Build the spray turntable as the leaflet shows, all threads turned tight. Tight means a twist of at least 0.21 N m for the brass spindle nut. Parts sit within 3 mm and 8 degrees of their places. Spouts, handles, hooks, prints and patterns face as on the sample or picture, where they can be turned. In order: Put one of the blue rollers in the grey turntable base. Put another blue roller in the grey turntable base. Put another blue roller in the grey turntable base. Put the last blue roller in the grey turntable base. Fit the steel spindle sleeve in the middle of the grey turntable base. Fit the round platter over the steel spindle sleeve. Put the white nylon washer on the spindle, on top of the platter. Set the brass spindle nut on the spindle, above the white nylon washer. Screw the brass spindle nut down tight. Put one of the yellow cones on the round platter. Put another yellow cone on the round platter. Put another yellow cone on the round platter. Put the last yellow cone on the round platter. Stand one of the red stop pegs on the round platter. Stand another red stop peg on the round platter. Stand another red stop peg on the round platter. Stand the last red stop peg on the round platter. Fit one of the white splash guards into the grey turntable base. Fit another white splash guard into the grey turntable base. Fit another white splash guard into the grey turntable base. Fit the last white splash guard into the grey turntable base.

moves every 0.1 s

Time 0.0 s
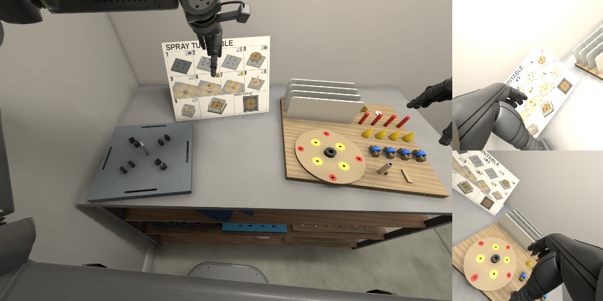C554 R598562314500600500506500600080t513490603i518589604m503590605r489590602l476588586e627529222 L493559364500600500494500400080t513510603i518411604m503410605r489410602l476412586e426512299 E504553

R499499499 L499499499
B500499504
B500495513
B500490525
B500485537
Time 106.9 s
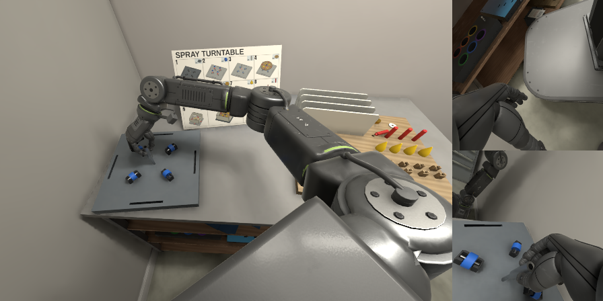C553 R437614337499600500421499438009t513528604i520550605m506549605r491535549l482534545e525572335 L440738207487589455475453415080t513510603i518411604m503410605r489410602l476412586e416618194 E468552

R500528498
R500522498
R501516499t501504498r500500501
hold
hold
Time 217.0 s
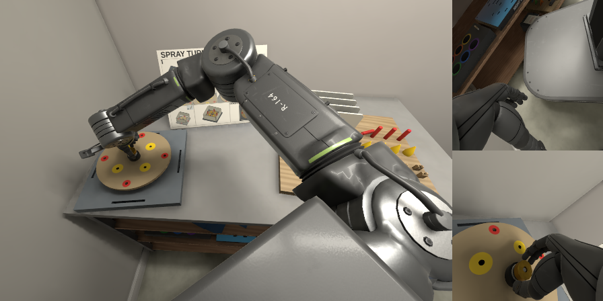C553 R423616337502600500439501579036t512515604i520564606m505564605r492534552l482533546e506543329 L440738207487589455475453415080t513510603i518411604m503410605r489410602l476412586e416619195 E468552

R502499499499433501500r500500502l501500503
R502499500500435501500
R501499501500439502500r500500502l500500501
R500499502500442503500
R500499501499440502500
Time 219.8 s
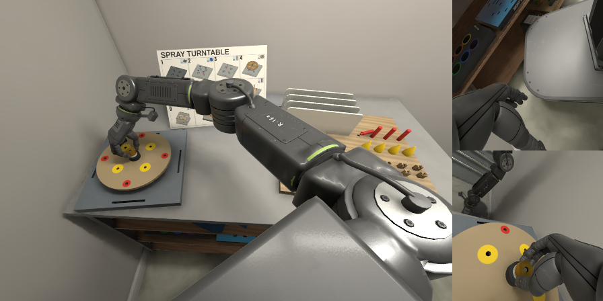C553 R423617337501600500430501429020t513523604i521554606m505557605r492533551l483533546e505563328 L440738207487589455475454415080t513510603i518411604m503410605r489410602l476412586e417619195 E468552

R501499500501549501500m500487495r500500498l500500498
R501499500500556501500e532464517
R501499500500558502500
R502498500499557502500
R502499500499555502500t502526490r500501499l500501499e495454494
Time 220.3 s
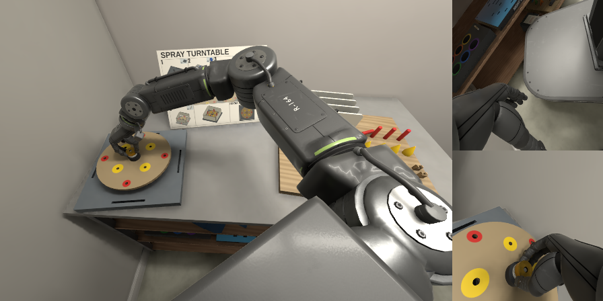C553 R422617337502600502400502495020t513522604i522554606m505556605r492533549l482533544e515549334 L440738207487589455475454415080t513510603i518411604m503410605r489410602l476412586e416619195 E468552

R502499500499555502500
R502498500500556502500e487490493
R502498501501558502500e485510495
R502497501502551502500
R502497501502535501500r500501499l500501500
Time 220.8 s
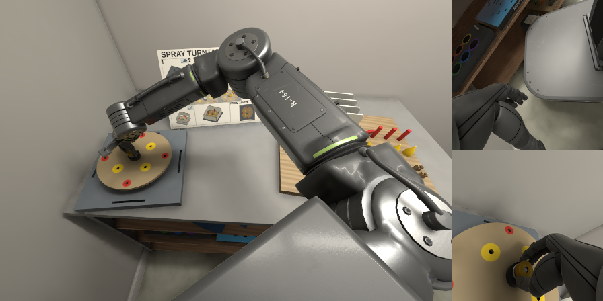C553 R423617337501600500424501565020t511523604i522554606m505557605r492534548l482534543e510544331 L440738207487589455475454415080t513510603i518411604m503410605r489410602l476412586e417619195 E468552

hold
R503498501
Rt506526490i496486495r499501500
R503498501500501500500
hold
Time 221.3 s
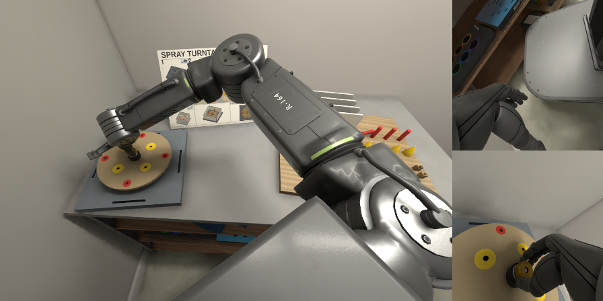C553 R423617337500600501435500576020t511523604i521554606m505557605r492535547l482535543e508545330 L440738207487589455475454415080t513510603i518411604m503410605r489410602l476412586e417619195 E468552

R503498501500502500500
R503498501500514500500
R503498501500528500500t507526490
R503498501500528500500
hold
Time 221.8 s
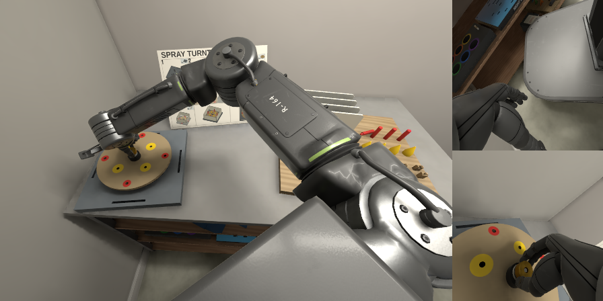C553 R422617337500600501449499586020t511523604i521554606m505557605r491536547l482535543e505546329 L440738207487589455475454415080t513510603i518411604m503410605r489410602l476412586e417619195 E468552

hold
hold
hold
hold
R504498501500517499500e488500492
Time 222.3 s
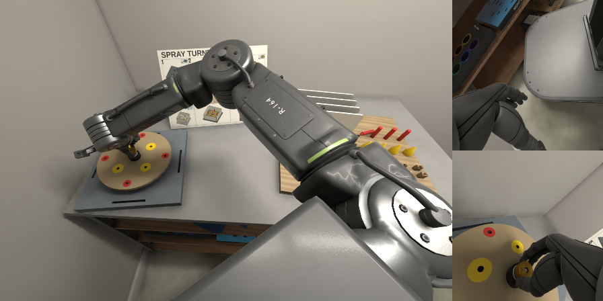C553 R423617337500600501459499591020t511523604i521554606m505557605r491536547l482535543e504546328 L440738207487589455475454415080t513510603i518411604m503410605r489410602l476412586e417619195 E468552

R504498501499530499500e476494483
R503498500500528500500t508526490m499486494
R503498500500518500500
hold
hold
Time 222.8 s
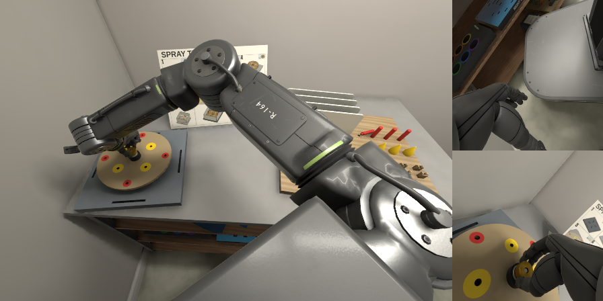C553 R423616337500600501484499599020t511523604i521553606m505557605r491536547l482535543e498545323 L440738207487589455475454415080t513510603i518411604m503410605r489410602l476412586e417618195 E468552

hold
hold
R504498500500510499500
R504498500500517499500
R504498500500517500500
Rt510526490m500485493
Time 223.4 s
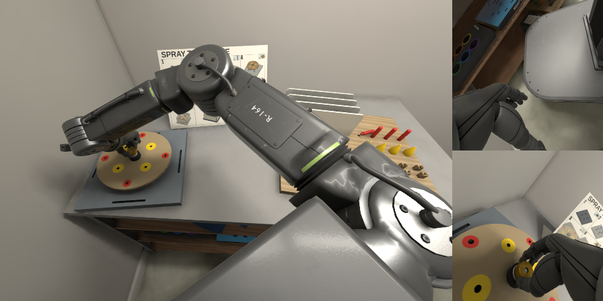C553 R423616337500600501497499600020t510523604i522553606m504557605r491536547l482535543e495546321 L440738207487589455475454415080t513510603i518411604m503410605r489410602l476412586e417618195 E468552

hold
Rt511526490i496485494
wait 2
R504498501499499499500t506514496i497492497m499493497
R505498501499495499500t499500500i499500500m500499500
R505498501499486499500t500499500i500501500m500501500e509492506
